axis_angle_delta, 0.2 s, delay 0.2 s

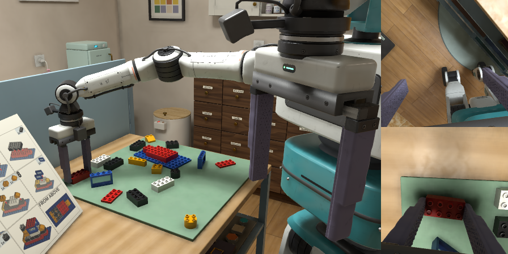R 517 -583 869, 0 -1 -100, -87 -50 1, 63. L 339 155 1145, 0 0 -100, 0 -100 0, 128. Base. Camera 599 431 1354, -39 -86 -33, -91 42 0

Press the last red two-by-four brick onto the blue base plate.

right position: -1.0 0.0 1.2; rotation: -0.12 0.02 -0.99 0.2; gripper: 5.3
left position: 0.0 0.0 0.0
base: 0.0 0.0 0.0
